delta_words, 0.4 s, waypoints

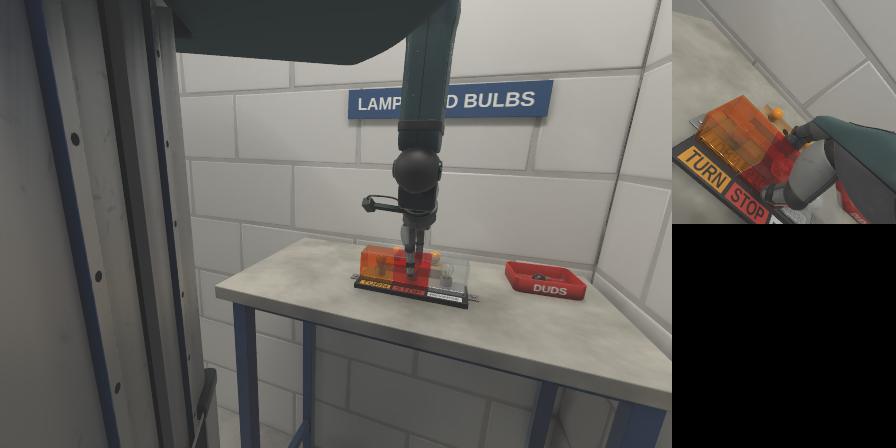R 172 231 608, 5 100 -1, 37 -1 93, 50, tips 15 14 124, 24 79 125, 7 80 125. Base. Camera 1164, 1 23 97, 100 -3 0

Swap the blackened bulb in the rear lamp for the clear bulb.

R down 20 near 1 tipnear 1 close 15t505550480i497473493m499473491 B500500500
